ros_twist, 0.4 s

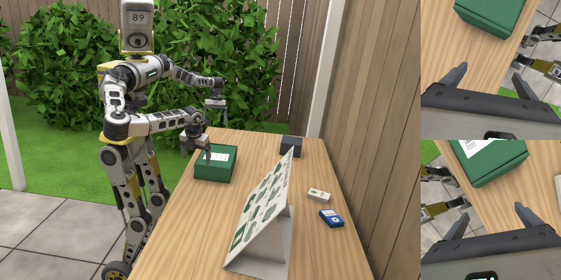R 396 -197 146, 3 24 -97, 99 -17 -1, 100. L 357 237 153, 7 -25 -97, -97 -26 0, 100. Base. Camera 751 -1349 749, -23 89 -39, 96 27 5

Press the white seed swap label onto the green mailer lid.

right_twist: {linear: {x: -0.004, y: -0.070, z: 0.017}, angular: {x: 0.03, y: -0.03, z: 0.13}}
right_gripper: {position: 0.100}
left_twist: {linear: {x: 0.000, y: 0.000, z: 0.000}, angular: {x: 0.00, y: 0.00, z: 0.00}}
left_gripper: {position: 0.100}
cmd_vel: {linear: {x: 0.000, y: 0.000}, angular: {z: 0.000}}
